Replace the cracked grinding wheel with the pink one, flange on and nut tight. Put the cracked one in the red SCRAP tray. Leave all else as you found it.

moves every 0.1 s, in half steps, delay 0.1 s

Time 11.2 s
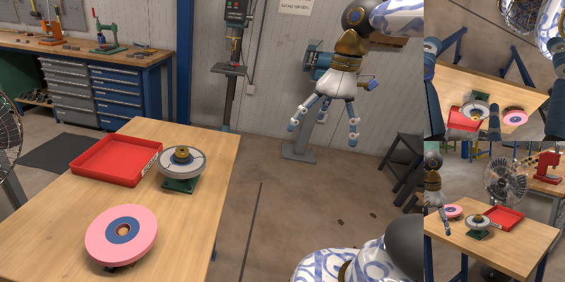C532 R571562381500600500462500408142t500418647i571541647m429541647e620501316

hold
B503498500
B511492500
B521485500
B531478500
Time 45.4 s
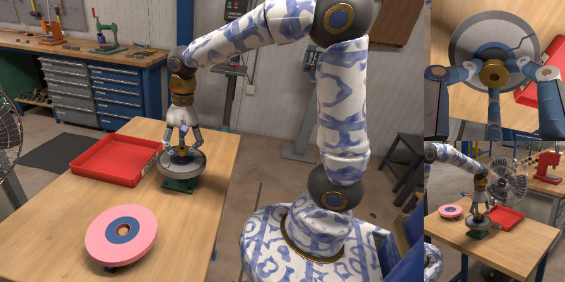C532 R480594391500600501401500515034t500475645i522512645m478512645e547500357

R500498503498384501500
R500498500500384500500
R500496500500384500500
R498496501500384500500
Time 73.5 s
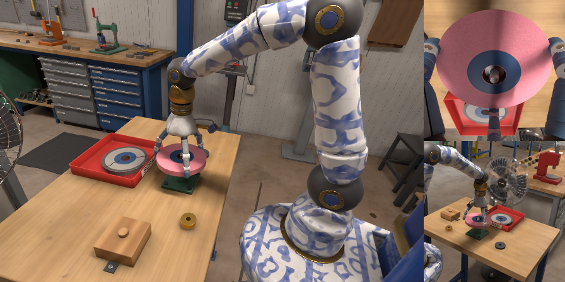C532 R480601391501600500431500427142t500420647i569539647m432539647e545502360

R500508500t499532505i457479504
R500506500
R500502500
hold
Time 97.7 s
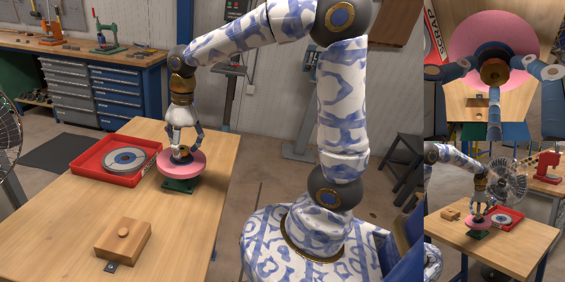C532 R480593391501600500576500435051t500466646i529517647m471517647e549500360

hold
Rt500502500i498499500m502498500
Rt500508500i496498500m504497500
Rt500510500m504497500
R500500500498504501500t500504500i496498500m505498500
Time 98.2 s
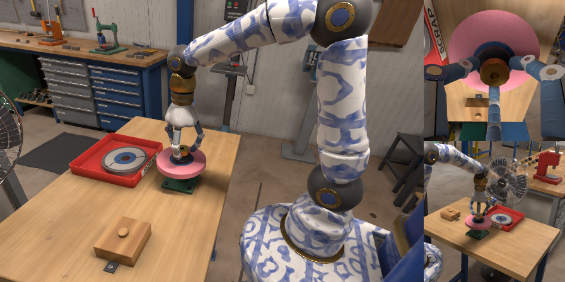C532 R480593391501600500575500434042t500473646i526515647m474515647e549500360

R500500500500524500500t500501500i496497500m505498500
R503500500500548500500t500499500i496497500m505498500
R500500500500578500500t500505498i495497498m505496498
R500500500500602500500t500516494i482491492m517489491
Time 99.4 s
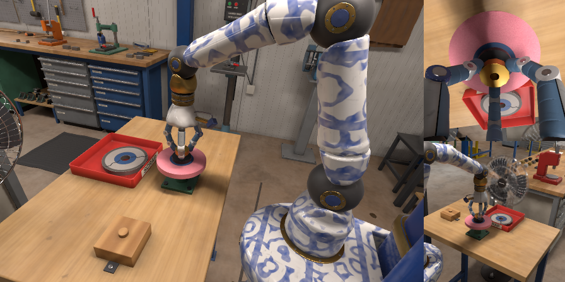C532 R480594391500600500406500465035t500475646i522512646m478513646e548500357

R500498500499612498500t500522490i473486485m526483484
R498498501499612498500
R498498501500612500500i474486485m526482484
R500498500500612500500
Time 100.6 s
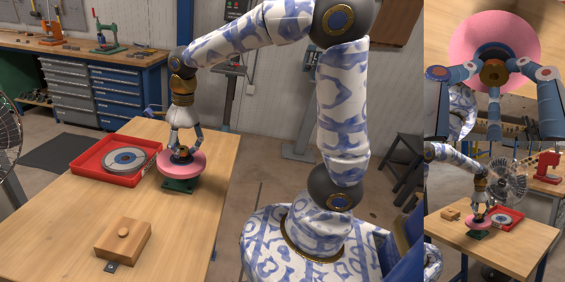C532 R480594391500600500561500580035t500475646i522513646m478513646e546501354

R500498500500612500500t500521490m525483484
R500498500500612500500
R500498500499612498500
R500498500500604500500
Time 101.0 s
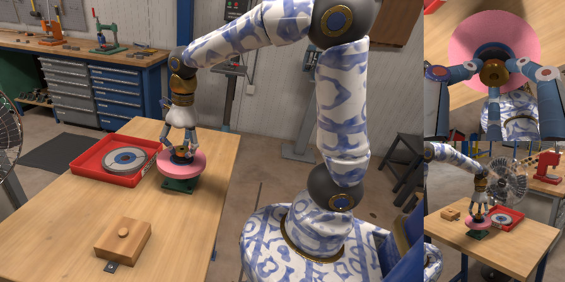C532 R480594391500600500600500507035t500475646i522513646m477512646e545501353

R500498500502566499500
Rt500522490m526483484
hold
hold
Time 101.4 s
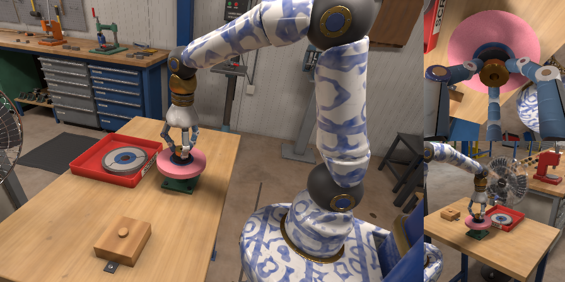C532 R480594391500600500597500478035t500475646i521513646m477512646e545501352

Rt500511496i487492494m514491494
R500498500500496500500t500500499i499500500m501500500
R500498500500476500500t500499500i501500500m499500500
R499498498500452500500t500499500i501500500m499501500
R500498500498422501500t500498500i502500500m499501500
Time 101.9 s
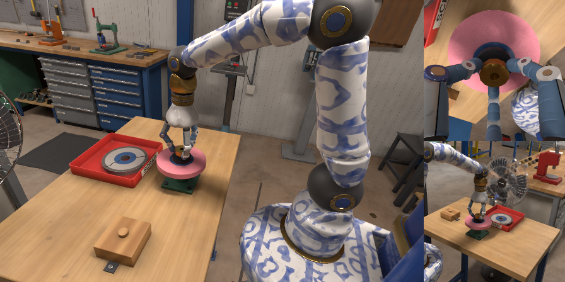C532 R480593391500600500600500496039t500473646i523515646m475513647e545501352

R501500502498398501500t500497500i502500500m498502500
R500500500500390500500t500494500i506502500m495504500
R500500500501388502500
R500500500501388502500i504502500m497502500
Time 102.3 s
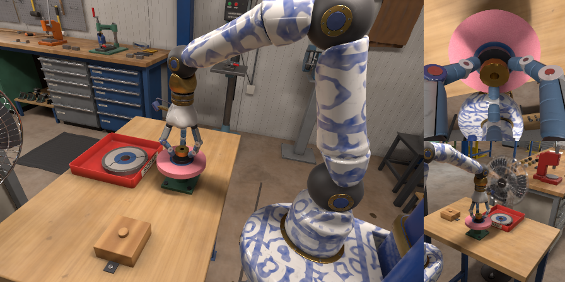C532 R480593391500600500572500570049t500467646i528516647m471516647e546500354

R502500499500388500500
R500500500500388500500
R501498502498388501500
R500498500498388501500
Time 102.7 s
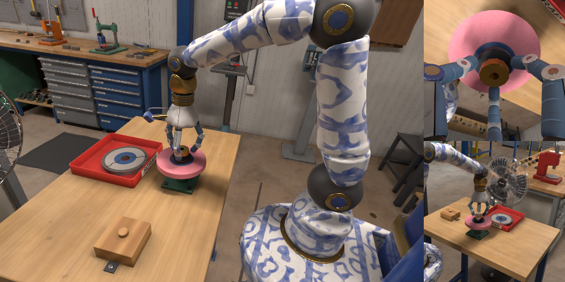C532 R480593391500600500493500600052t500466646i529517647m470517647e546500355

R500500500500388500500
R500500500500388500500
R500500500500390500500
R500500500500388500500
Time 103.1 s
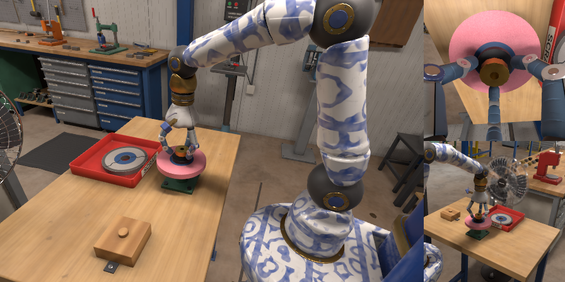C532 R480593391500600500420500561052t500466646i529517647m470517647e547500356

R500500500500388500500
R500498500500388500500
R500498500498388501500
R500500500498390501500
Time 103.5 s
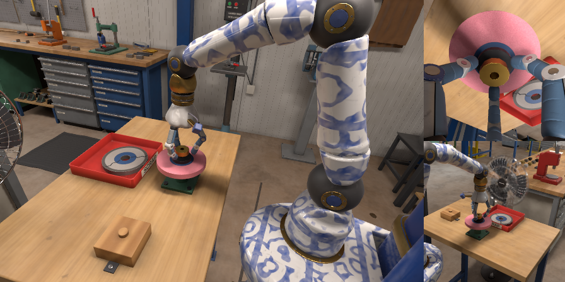C532 R480593391500600500405500469052t500466646i529517647m470517647e547500357

R500500500501388502500
R500500500501388502500
R500500500500388500500
R500500500500388500500
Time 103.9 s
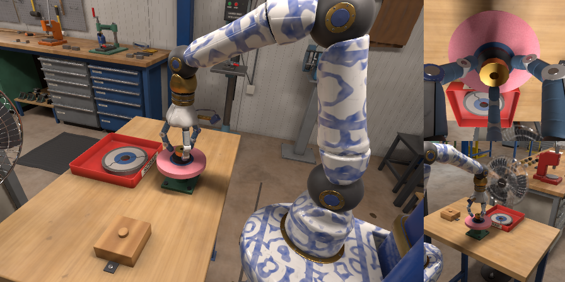C532 R480593391500600500452500412052t500466646i529517647m470517647e548500358

R500500500500390500500
R501498502500390500500
R500500500500386500500
R500500500500388503500
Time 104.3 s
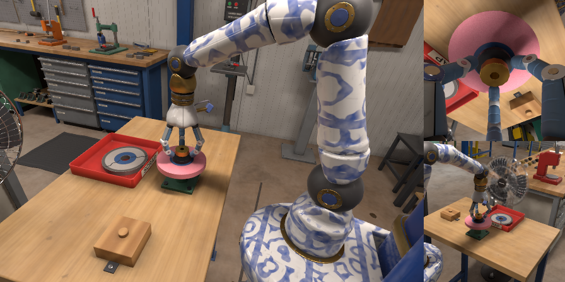C532 R480593391501600500535500406052t500466646i529517647m470517647e548500359

R500500500500398503500
R500498500500436500500
hold
R500500500500496500500
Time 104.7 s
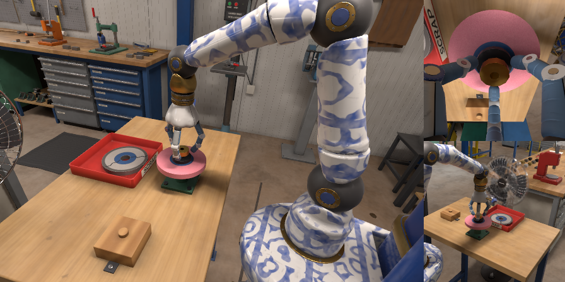C532 R480593391500600500576500435052t500466646i529517647m470517647e549500360

hold
hold
Rt500502500i498499500m503499500
Rt500508500i493496500m508496500
Rt500502500i497498499m504498499
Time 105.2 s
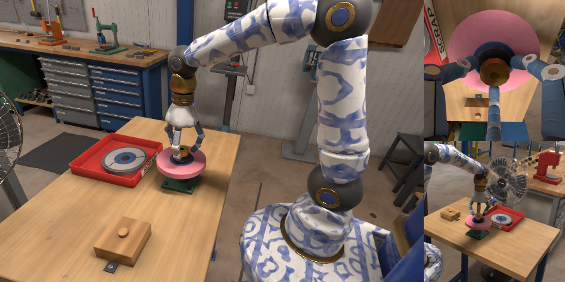C532 R480593391500600500576500435043t500471646i526515647m474515647e549500360

R500500500500504500500t500511496i485491494m515491494
R500500500500524500500t500502500i497498500m503498500
R500500500500550500500t500503501i502501501m498501501
R500498500500578500500t500507498i489495496m510494496
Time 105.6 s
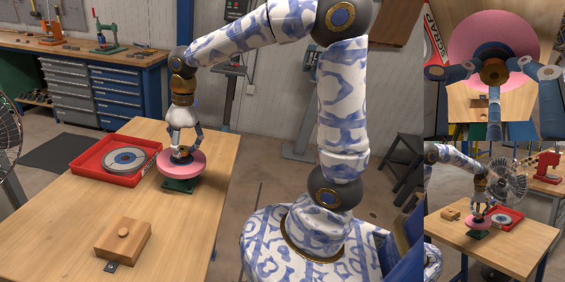C532 R480593391500600500555500417039t500473646i525513646m476514647e549500360

R500500500500602500500t500518492i475487487m524485486
R500500500499610498500t500526486i466482477m533480477
R500500500499612498500i467482478m532481478
R500498500502612499500i468483479
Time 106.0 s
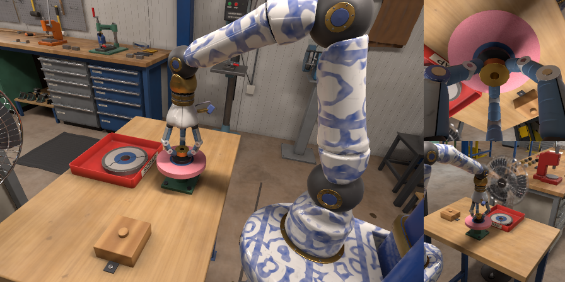C532 R480594391500600500485500401034t500475645i522512645m478512645e548500359

R500498500502612499500
R500498500500612500500
R500498500500610500500
R500498500499612498500
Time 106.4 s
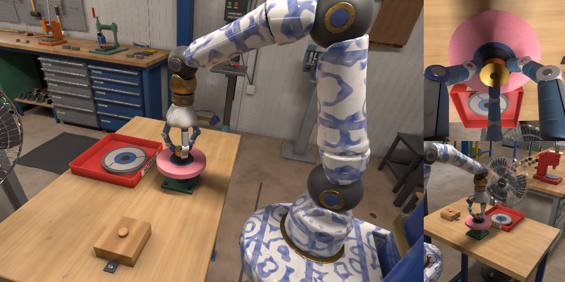C532 R480594391500600500411500455034t500475645i522513645m478513645e548500357

R500498500499612498500
R500498500500612500500
R500498500500612500500
R500498500500612500500
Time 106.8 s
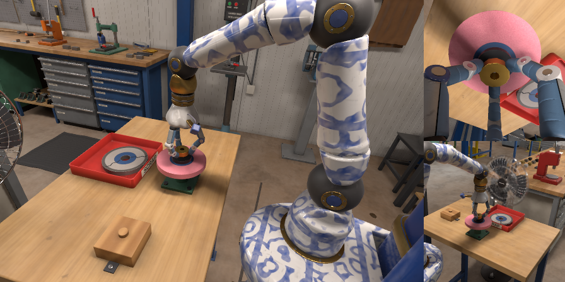C532 R480594391500600500404500528034t500475645i522513645m478513645e547500356

R500498500500614500500
R500498500500614500500
R500498500499612498500
R500498500499612498500
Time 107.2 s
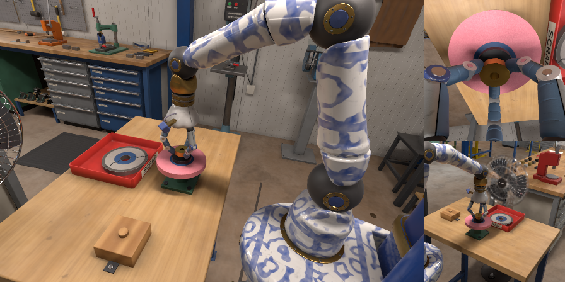C532 R480594391500600500459500591034t500475645i522513645m478513645e547500355

R498498501500612500500
R500498500500610500500
R500498500500612500500
R500498500500612500500
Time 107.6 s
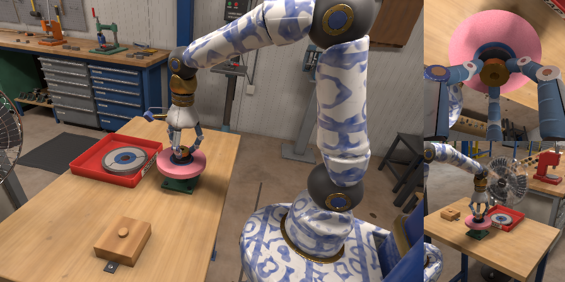C532 R480594391500600500542500591034t500475645i522513645m478512645e546500354

R500498500500612500500m532483479
R500498500499612498500
R500498500499612498500
R500498500502612499500
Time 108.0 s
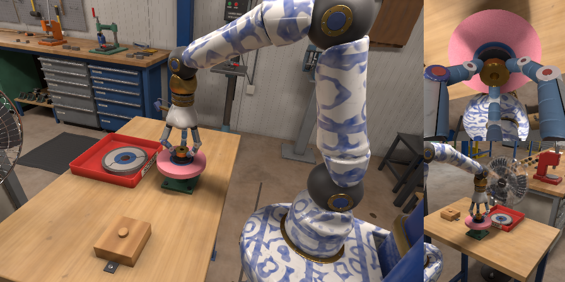C532 R480594391500600500596500527034t500475645i522513645m478513645e545501353

R500498500502604499500
R500498500500566500500
hold
hold
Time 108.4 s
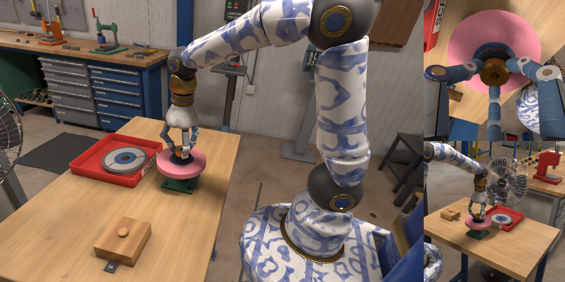C532 R480594391500600500597500478034t500475645i522513645m478513645e545501352

hold
Rt500512495i482491492m518490492
R501498502500496500500t500499500i499500500m501500500
R500498500500478500500i501500500m499500500
R500498500500452500500t500499500i501500500m499501500
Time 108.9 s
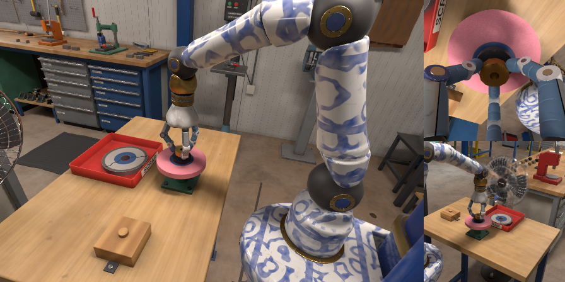C532 R480594391500600500599500485038t500473645i523514646m476513646e545501352

R500500500500422500500t500499500i502500500
R500500500498400501500t500498500i502501500m499502500
R500500500498392501500t500496500i503501500m498503500
R501500502501390502500t500497499m498502499
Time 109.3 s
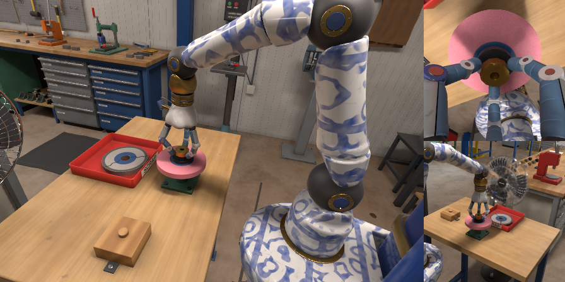C532 R480594391500600500585500553042t500471646i525515646m475515646e545501354

R500500500501388502500t500497500i503501500m497502500
R500498500500390500500t500498501
R500500500500390500500t500498501i502501500m497501501
R500500500498390501500
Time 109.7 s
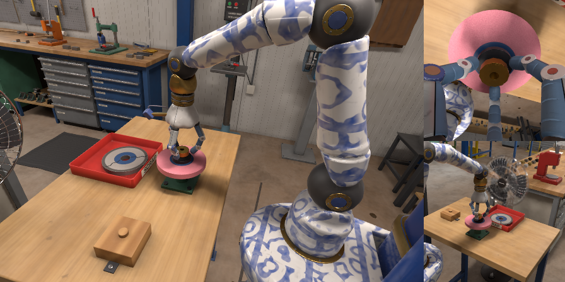C532 R480594391500600500506500600049t500467646i528516646m472517646e546500355

R500500500500390500500i501501501
R500500500500388500500t500499500
R500498500500388500500
R501498502500390500500
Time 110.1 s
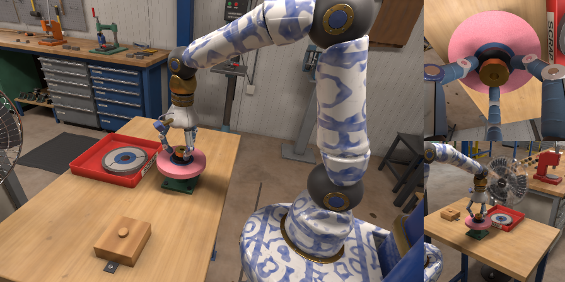C532 R480594391500600500436500577051t500466646i529517647m471517646e547500356

R500500500498390501500
R500500500498390501500
R500500500500390500500
R500500500500390500500
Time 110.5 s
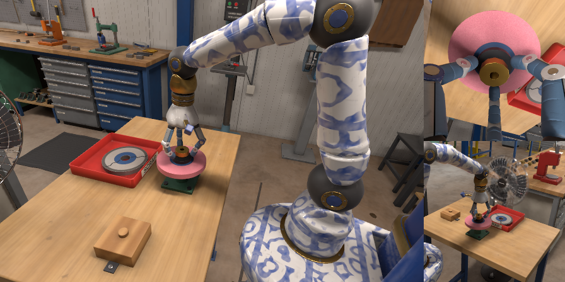C532 R480594391500600500400500493051t500466646i529517647m471517646e547500357

R500500500500388500500
R500500500501388502500
R500500500501390502500
R500498500500390500500
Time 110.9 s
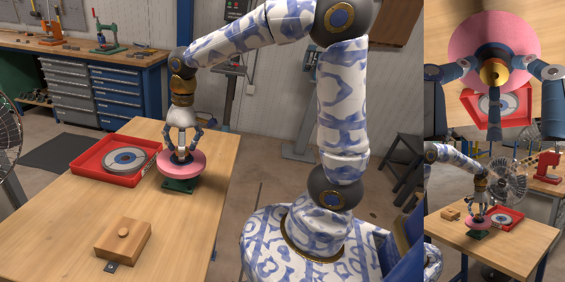C532 R480594391500600500440500420051t500466646i529517647m471517646e548500358

R500498500500388500500
R500500500500390500500
R500500500500390500500
R500500500498388501500
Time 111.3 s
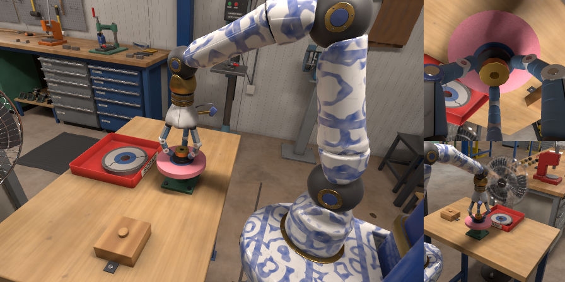C532 R480594391500600500510500400051t500466646i529517647m471517646e548501359

R500500500498388501500
R500500500501398502500
R500500500501438502500
R502498499500480500500
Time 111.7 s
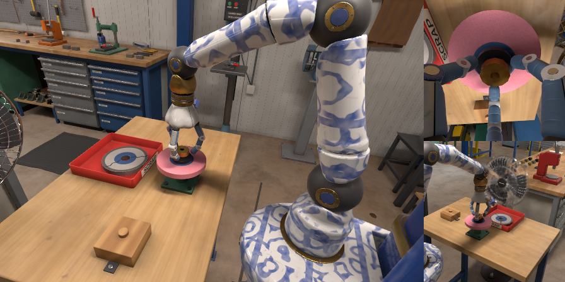C532 R480594391500600500571500430051t500466646i529517647m471517646e549501360

hold
R500500500500500500500
hold
Rt500502500i497498499m502499500
Rt500507500i495497499m507496500
Rt500510501i495497500m509495500
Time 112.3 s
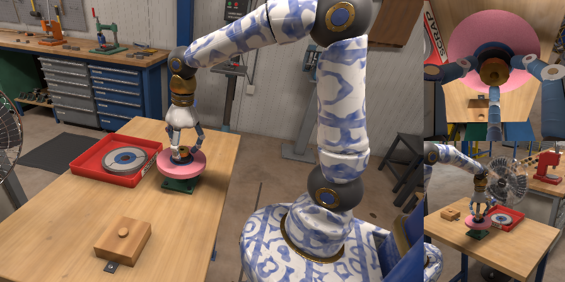C532 R480594391500600500572500431047t500469646i527516646m473516646e549501360

Rt500504500i496498500m504498500
R500500500500504500500t500499500i496498500m504498500
R501500502500524500500t500501500i499500500m501499500
R501500502500548500500t500513496i488493495m514492494
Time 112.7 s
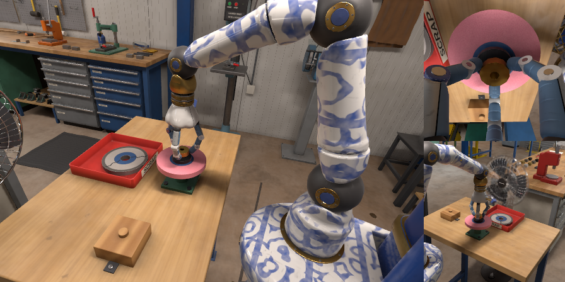C532 R480594391500600500570500428040t500472647i524514647m477514647e549500360

R500500500500576500500t500522491i477487488m524484486
R500500500500598500500t500526488i472484483m529480481
R500498500499608498500t500520491i477488488m523482486
R500498500499610498500t500521490i476487487m524481485
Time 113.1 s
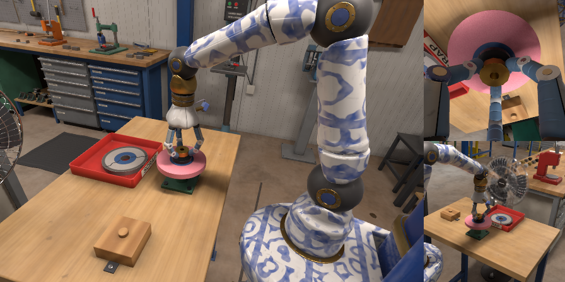C532 R480594391500600500514500401035t500475646i523512646m479515646e548500359

R500498500500610500500t500523489i474487485m525480483
R500498500500610500500i473486485m526479483
R500498500499610498500i473487485m525479483
R500498500499610498500i474487486
